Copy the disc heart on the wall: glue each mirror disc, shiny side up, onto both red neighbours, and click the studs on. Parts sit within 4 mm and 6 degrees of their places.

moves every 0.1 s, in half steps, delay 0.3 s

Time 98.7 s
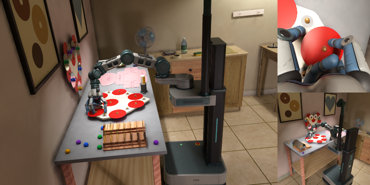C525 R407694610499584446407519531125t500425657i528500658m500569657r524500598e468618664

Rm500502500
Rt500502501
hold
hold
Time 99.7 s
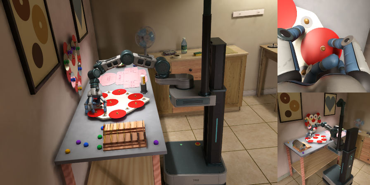C525 R406691610499584446407519531130t500425658i528500658m500574657r524500598e467618664

R501496502e496524491
hold
hold
hold
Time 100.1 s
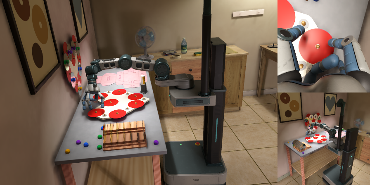C525 R403685610499584446407519532130t500425658i528500658m500574657r524500598e464625661

hold
R501498502
R498496505
R495490513503504501500
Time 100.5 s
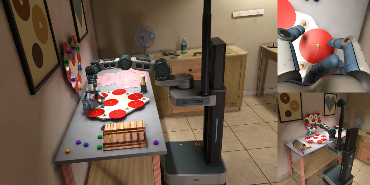C525 R404685610499584446407519532130t500425658i528500658m500574657r524500598e464626661

R494482525506506499500e510474515
R494474534507508501500e511458523
R497466546510508502500e517452527
R502462555512510501500e525444530
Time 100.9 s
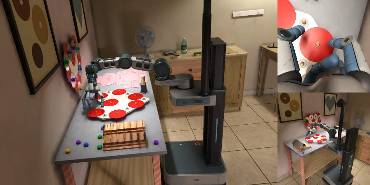C525 R403684612498585447408519533130t500425658i528500658m500574657r524500598e464625662

R510456562513512500500e534436535
R521452572515514499500
R534450581517516499500
R550450587519516498500
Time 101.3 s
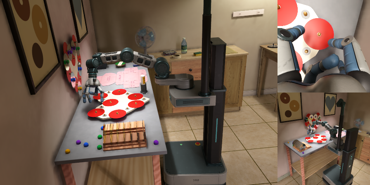C525 R403676622494589454410516541130t500425658i528500658m500574657r524500598e468615667

R568450592519516498500
R586452597518516496500e600432552
R602456598519516493500e609440552
R614460596519516493500e617444546
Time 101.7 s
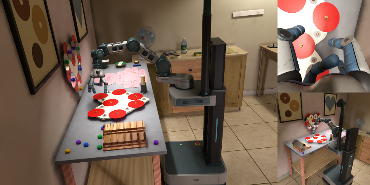C525 R411666640491594466416510553130t500425658i528500658m500574657r524500598e481599676

R624466589518516491500e624450543
R632472586518516491500e625458540
R634476582517514490500e625464536
R633482574515514490500e621472531
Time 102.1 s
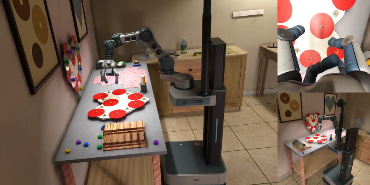C525 R430658659490597478422506563130t500425658i528500658m500574657r524500598e505585687

R625488562513512490500e612480526
R616492553511510490500e600486523
R601496545509510491500e586492519
R585498535507508492500
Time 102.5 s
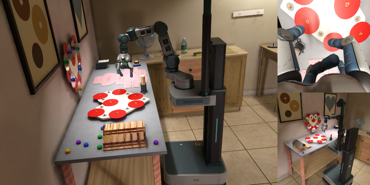C525 R459653677494599491430502572130t500425658i528500658m500574657r524500598e533577695

R563500525506506495500
R543500517505504496500
R522500509
R505500502
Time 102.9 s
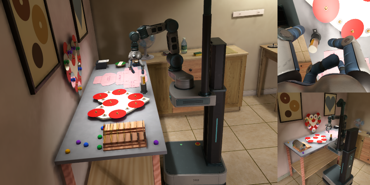C525 R483652688498600498436500577130t500425658i528500658m500574657r524500598e553575700

hold
hold
hold
R507508506t500508500i507500500m500491501r480500537
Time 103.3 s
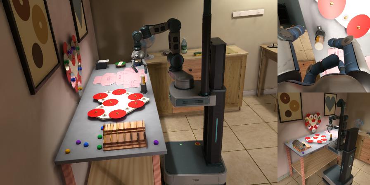C525 R487652690500600500437500578130t500425658i528500658m500574657r524500598e558574701

R513518514t500512500m500487500r441500559
R518522518t500511500i506500499m500488500
R518522518t500511500m500489500
R517522516t500512500m500488500
